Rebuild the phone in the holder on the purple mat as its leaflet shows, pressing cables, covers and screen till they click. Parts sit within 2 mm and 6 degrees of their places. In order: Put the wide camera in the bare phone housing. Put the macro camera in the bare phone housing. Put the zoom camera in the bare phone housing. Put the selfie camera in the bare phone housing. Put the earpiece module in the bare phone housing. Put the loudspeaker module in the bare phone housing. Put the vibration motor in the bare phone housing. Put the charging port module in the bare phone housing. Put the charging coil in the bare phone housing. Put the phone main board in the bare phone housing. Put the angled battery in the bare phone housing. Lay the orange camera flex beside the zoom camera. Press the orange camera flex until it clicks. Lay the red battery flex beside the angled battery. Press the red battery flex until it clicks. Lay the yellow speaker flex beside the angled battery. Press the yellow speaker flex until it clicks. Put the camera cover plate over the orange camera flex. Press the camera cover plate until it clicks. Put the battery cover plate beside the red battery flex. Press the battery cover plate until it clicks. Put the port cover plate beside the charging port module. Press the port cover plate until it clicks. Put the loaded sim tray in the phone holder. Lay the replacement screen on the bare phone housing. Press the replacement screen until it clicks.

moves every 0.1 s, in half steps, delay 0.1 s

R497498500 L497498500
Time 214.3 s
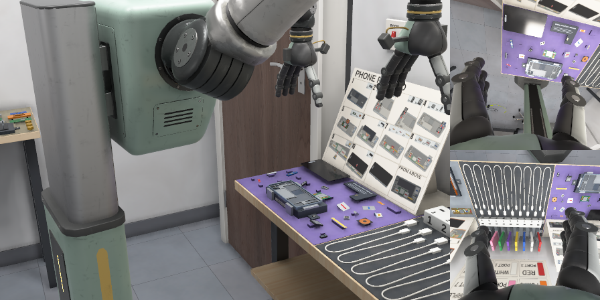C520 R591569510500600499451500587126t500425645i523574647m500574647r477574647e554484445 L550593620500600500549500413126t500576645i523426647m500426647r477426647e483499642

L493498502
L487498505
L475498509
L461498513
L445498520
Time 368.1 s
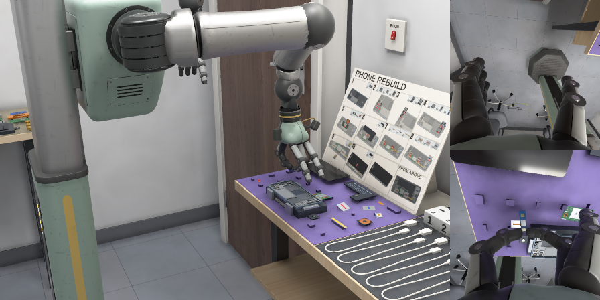C520 R544646612504600494554493416004t500487629i523591638m500509631r477591638e548539552 L476593699500600500539500408126t500576645i523426647m500426647r477426647e408511723

R507496394499512501500
R507498402499512501500
R506500409500510500500
R505502419500508500500
R505504428499508501500
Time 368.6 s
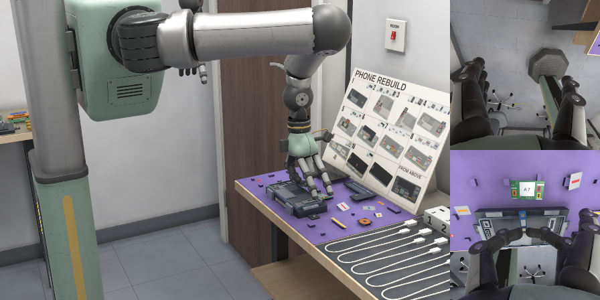C520 R546645585503600494545493411004t500487629i523591638m500509631r477591638e549538526 L476593699500600500539500408126t500576645i523426647m500426647r477426647e408511723

R504506440499508501500e492496454
R503508453
R502510466500504500500
R501508479
R500506489
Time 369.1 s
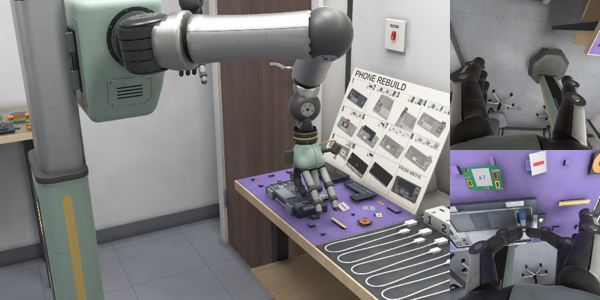C520 R547647570502600493540493409004t500487629i523591638m500509631r477591638e547538512 L476593699500600500539500408126t500576645i523426647m500426647r477426647e408511723

hold
hold
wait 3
R497498500
hold
hold
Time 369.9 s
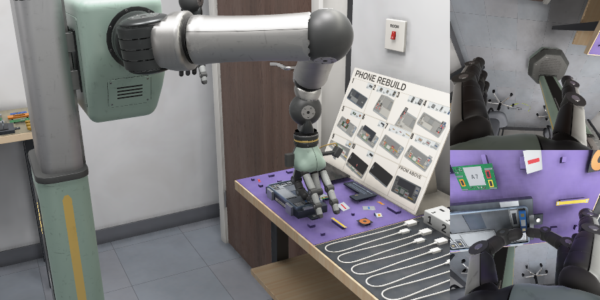C520 R548648569502600493539493408004t500487629i523591638m500509631r477591638e547538512 L476593699500600500539500408126t500576645i523426647m500426647r477426647e408511723

hold
R499502499
R499506499
R499506499
R499504499
R499502499
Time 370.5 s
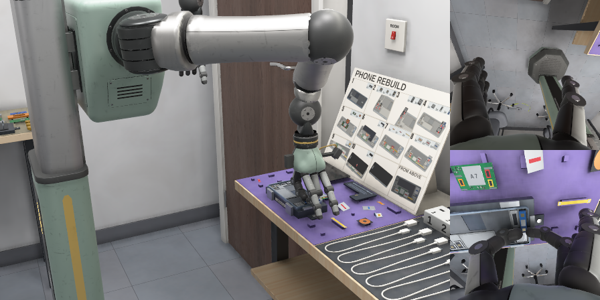C520 R547649569502600493539493408004t500487629i523591638m500509631r477591638e547539512 L476593699500600500539500408126t500576645i523426647m500426647r477426647e408511723

hold
hold
R501500499500502497500
hold
hold
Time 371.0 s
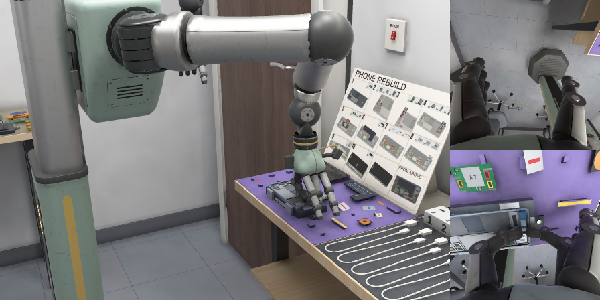C520 R548650569503600493539493408004t500487629i523591638m500509630r477591638e547539512 L476593699500600500539500408126t500576645i523426647m500426647r477426647e408511723

hold
R497498497501498501500
hold
hold
hold
Rt500501499m500499499
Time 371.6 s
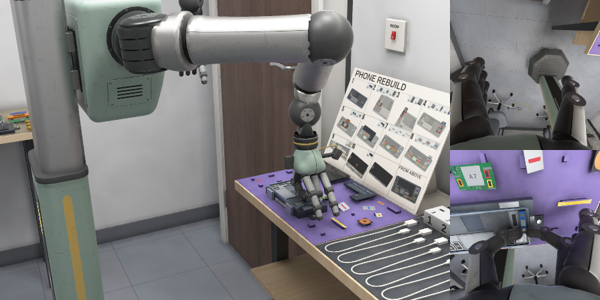C520 R548650569502600494539493408004t500487629i523591638m500509630r477591638e547539512 L476593699500600500539500408126t500576645i523426647m500426647r477426647e408511723

Rt500499500m500499500
Rm500501500
R499498499
R499494499t500497500i500503498m500504500r500503498
R499490499i500507495m500505500r500507495
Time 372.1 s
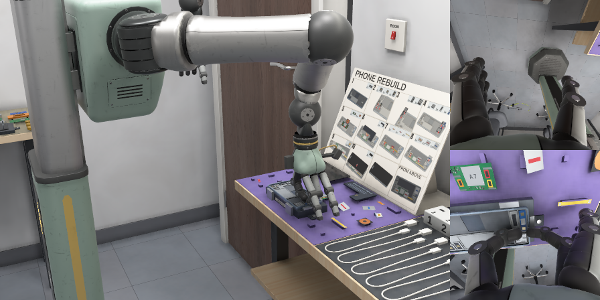C520 R547650569502600494539493408006t500486629i523591638m500510630r477591638e547539512 L476593699500600500539500408126t500576645i523426647m500426647r477426647e408511723

R499484499t500498500i500509493r500509494
R499482499i500508494m500502500r500508494
R499488499
R499494499i500503497r500502498
hold
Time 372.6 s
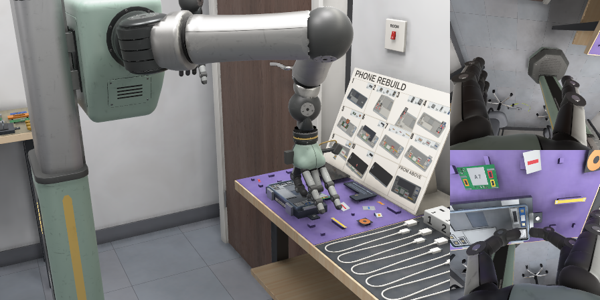C520 R547646569502600494539493408012t500484629i523602630m500514631r477601630e547537511 L476593699500600500539500408126t500576645i523426647m500426647r477426647e408511723

Ri500501499r500501499
R501498496500504500500t500499500i500504496m500502500r500501499
R515494490501522496500t500495500i500504496m500505500
R529490481505542491500t500492500m500509500
R539492476505554489500t500491500i500502498m500508500
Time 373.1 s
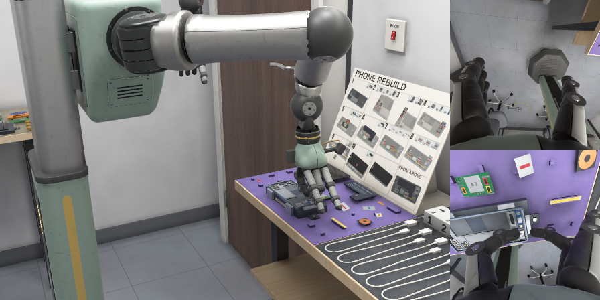C520 R550646568503600494528493404018t500482629i523600632m500517631r477602629e546537510 L476593699500600500539500408126t500576645i523426647m500426647r477426647e408511723

R544496473504562487500t500494500m500506500
R546498472502566486500
R546500472501566484500e498502496
R546502472498566484500i500503498e503502508
R547502473495566485500e506506517
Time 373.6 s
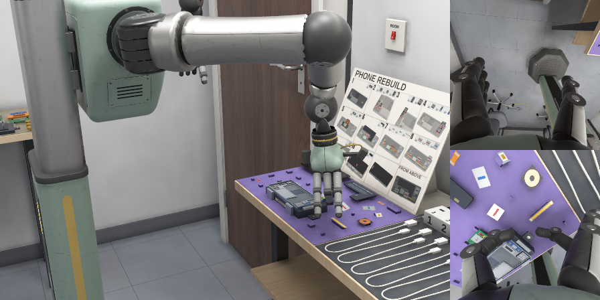C520 R563645561512599492468496405032t500475629i523599633m500524631r477602629e544538503 L476593699500600500539500408126t500576645i523426647m500426647r477426647e408511723

R547504473494566486500i500504496e508506524
R546506475493564487500
R542508476493560487500
R538512478493554490500
R528516482494540495500
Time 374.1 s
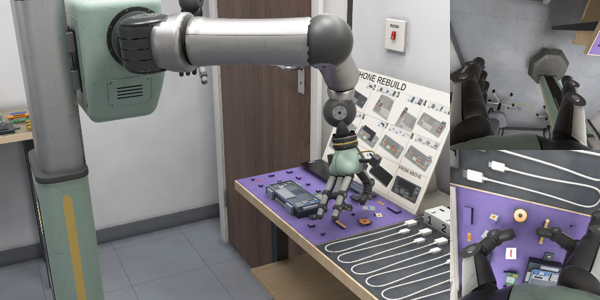C520 R576647554515596477420498440033t500474629i523603629m500524631r477602629e546540510 L476593699500600500539500408126t500576645i523426647m500426647r477426647e408511723

R518516490496526496500
R508508494497512497500
R500502497
hold
hold
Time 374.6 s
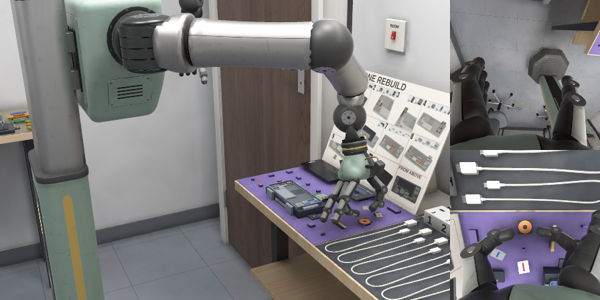C520 R579650552512595472411498454033t500474629i523603629m500524631r477602629e548543514 L476593699500600500539500408126t500576645i523426647m500426647r477426647e408511723

R499510499
R499522499
R499524499
R499518499501500499500
hold
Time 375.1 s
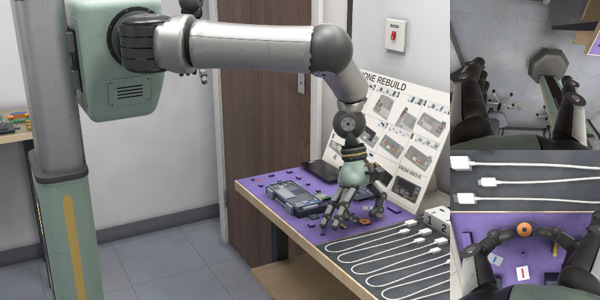C520 R579654552512595472411498454033t500474629i523603629m500524631r477602629e548545515 L476593699500600500539500408126t500576645i523426647m500426647r477426647e408511723

R499500499
hold
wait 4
Rt500504500m500497500
Rt500505500m500495500
Rm500495500
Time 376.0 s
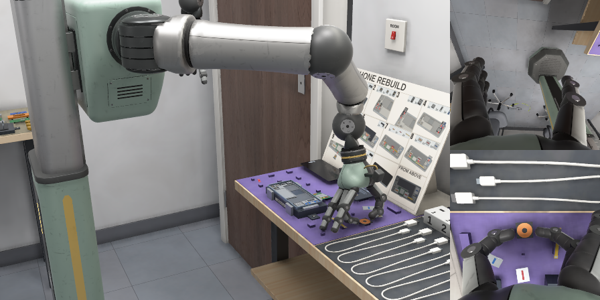C520 R579655552513595472411499454030t500476629i523603629m500523631r477602629e548546515 L476593699500600500539500408126t500576645i523426647m500426647r477426647e408511723

Rt500503500m500495500
Rt500503500m500495500
hold
Rt500499499i500499501m500498499r500499501
R499498499i500497503r500497502
